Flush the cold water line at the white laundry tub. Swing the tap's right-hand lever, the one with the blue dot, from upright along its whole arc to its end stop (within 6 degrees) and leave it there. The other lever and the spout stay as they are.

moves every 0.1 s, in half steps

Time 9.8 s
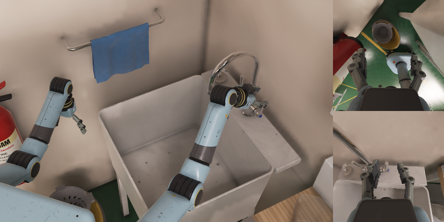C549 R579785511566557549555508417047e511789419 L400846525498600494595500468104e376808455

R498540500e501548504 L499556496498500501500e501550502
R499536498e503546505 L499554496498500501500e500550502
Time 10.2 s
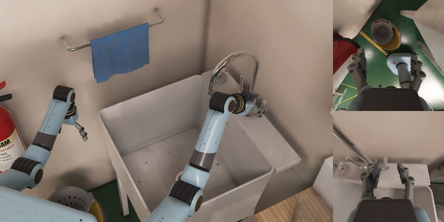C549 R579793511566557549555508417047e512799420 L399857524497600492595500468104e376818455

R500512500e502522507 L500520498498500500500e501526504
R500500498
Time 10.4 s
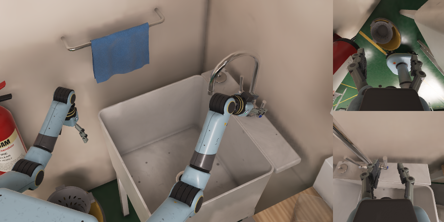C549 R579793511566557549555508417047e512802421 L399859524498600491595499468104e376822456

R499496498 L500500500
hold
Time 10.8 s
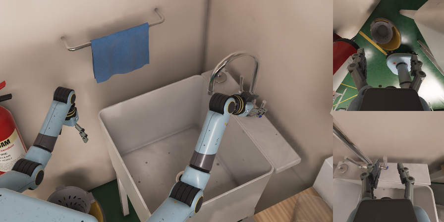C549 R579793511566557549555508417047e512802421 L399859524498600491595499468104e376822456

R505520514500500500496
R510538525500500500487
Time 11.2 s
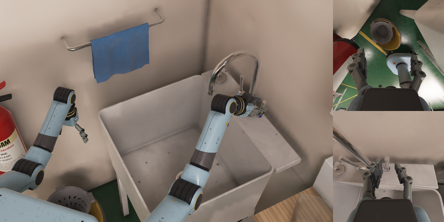C549 R582801516566557549555508417032e511800422 L399859524498600491595500468104e376822456

R526536529
R521528522
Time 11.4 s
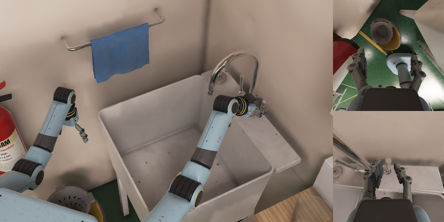C549 R585805519566557549555508417030e512797423 L399859524498600491595500468104e376822456

R514514510
R506506501
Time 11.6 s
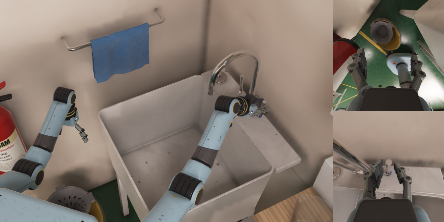C549 R586806520566557549555508417030e512795424 L399859524498600491595500468104e376822456

hold
R500498500500500500479
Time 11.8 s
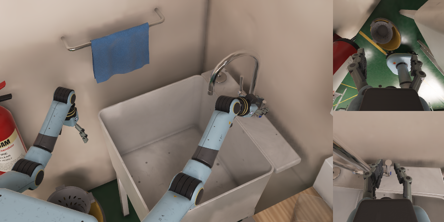C549 R586806520566556549555508417030e512795424 L399859524498600491595499468104e376822456

hold
hold
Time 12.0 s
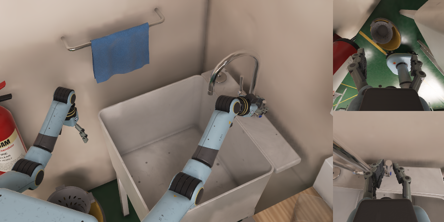C549 R586806520566557549555508417018e512795424 L399859524498600491595499468104e376822456

R499500498
hold
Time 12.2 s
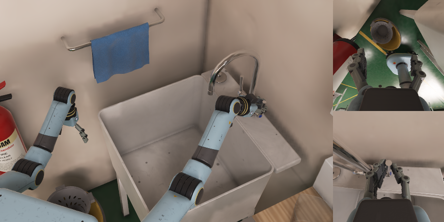C549 R586806520566556549555508417014e512795424 L399859524498600491595500468104e376822456

hold
R499500498500500502494
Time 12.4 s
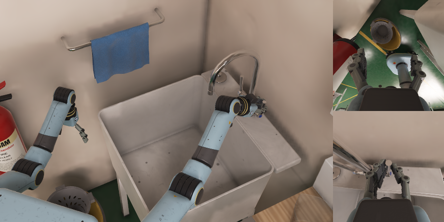C549 R586806520566556549555508417013e512795424 L399859524498600491595499468104e376822456

hold
hold
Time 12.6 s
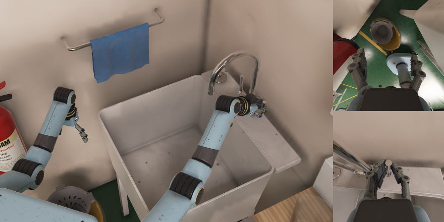C549 R586806520566557549555508417013e512795424 L399859524498600491595499468104e376822456

R491500496500500500500
R482502491
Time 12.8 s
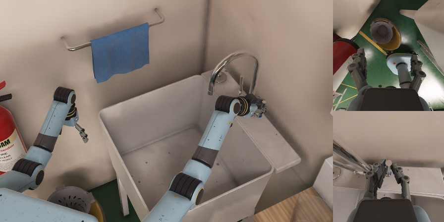C549 R586806520567556549555508417013e512795424 L400859524498600491595500468104e376822456

R469506484
R460512480
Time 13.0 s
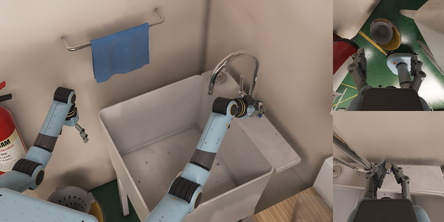C549 R583806518567556549555508417014e511799423 L399859524498600491595500468104e376822456

R458522477
R458528479
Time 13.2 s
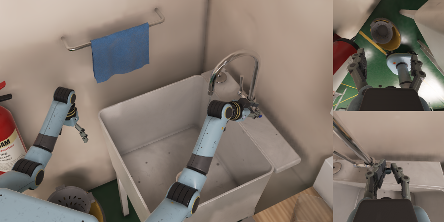C549 R579808517567555549555508417014e509804421 L399859524498600491595499468104e376822456

R464536480
R469538484
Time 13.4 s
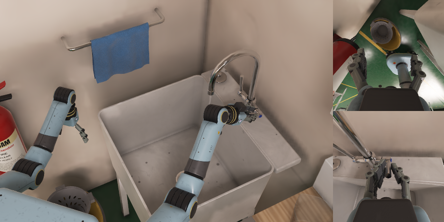C549 R576812515567555550555508417013e508809419 L399859524498600491595500468104e376822456

R476542488
R480542489
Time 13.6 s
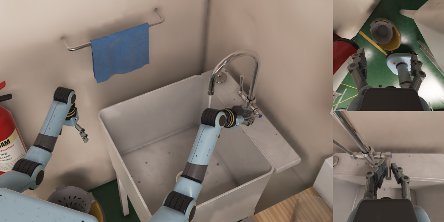C549 R575816514567555550555508417014e507812418 L399859524498600491595500468104e376822456

R485538492
R489534493
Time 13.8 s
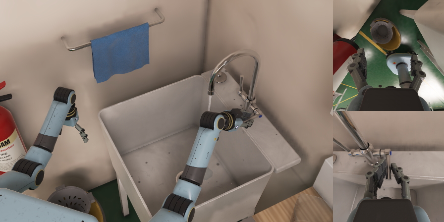C549 R574818514567554550555508417013e506815417 L399859524498600491595499468104e376822456

R491526494
hold
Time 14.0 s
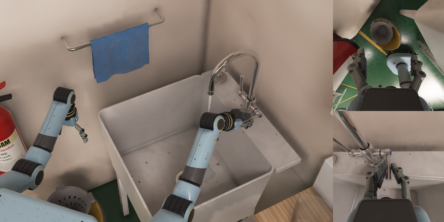C549 R574818514568554550555509417013e506815417 L399859524498600491595499468104e376822456

hold
hold
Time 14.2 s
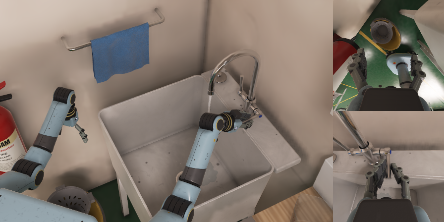C549 R574819514567554550555508417013e506815416 L399859524498600491595499468104e376822456

R493516496497500505526
R493514496497500505534
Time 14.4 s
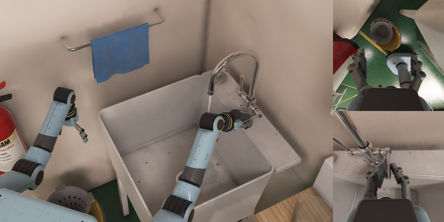C549 R573819514567555550555509417015e506815416 L399859524498600491595499468104e376822456

R493512496
R497492495498500501540
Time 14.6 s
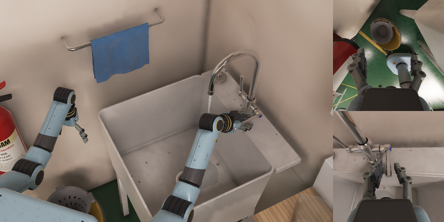C549 R573820513566556549555508417038e505816416 L399859524498600491595500468104e376822456

R486478488
R474464479
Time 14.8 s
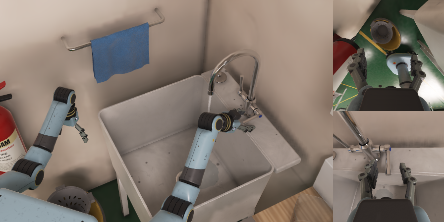C549 R571818512566557549555508417059e505816416 L399859524498600491595500468104e376822456

R466444471
R465426466
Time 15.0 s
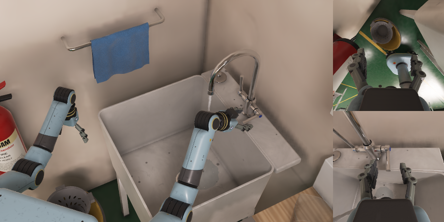C549 R568811509566557549555508417059e504818415 L399859524498600491595499468104e376822456

R469416467
R477412469
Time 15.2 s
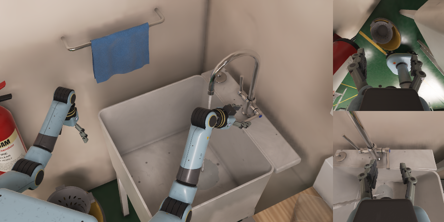C549 R565803505566557549555508417059e504817416 L399859524498600491595499468104e376822456

R482408473
R488410474
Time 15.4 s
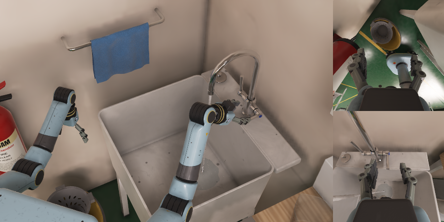C549 R563794503566557549555508417059e504815418 L399859524498600491595499468104e376822456

R491422479
R496438483
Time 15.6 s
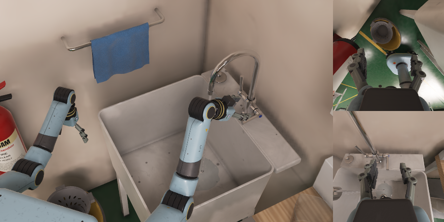C549 R562786501566557549555508417059e505811419 L399859524498600491595499468104e376822456

R498464491
R499486496
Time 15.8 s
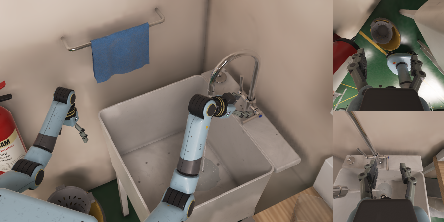C549 R562783500566557549555508417059e506809421 L399859524498600491595499468104e376822456

hold
hold
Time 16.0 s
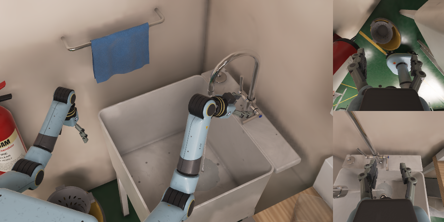C549 R562783500566557549555508417059e506809421 L399859524498600491595499468104e376822456

hold
hold
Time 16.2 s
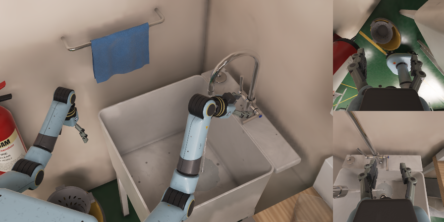C549 R562783500566557549555508417059e506809421 L399859524498600491595499468104e376822456

hold
hold
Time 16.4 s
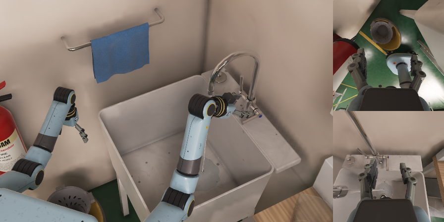C549 R562783500566557549555508417059e506809421 L399859524498600491595499468104e376822456

hold
hold
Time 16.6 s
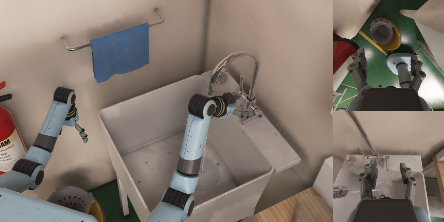C549 R562783500566557549555508417059e506809421 L399859524498600491595499468104e376822456

hold
hold
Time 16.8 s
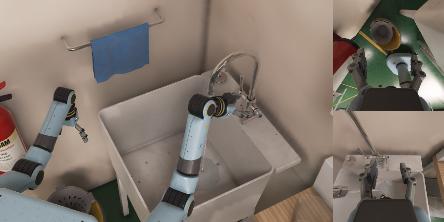C549 R562783500566557549555508417059e506809421 L399859524498600491595499468104e376822456

hold
hold
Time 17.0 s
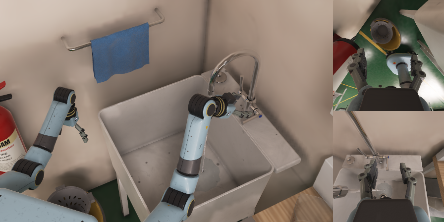C549 R562783500566557549555508417059e506809421 L399859524498600491595499468104e376822456

hold
hold
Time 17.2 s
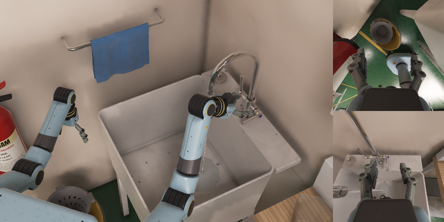C549 R562783500566557549555508417059e506809421 L399859524498600491595499468104e376822456

done
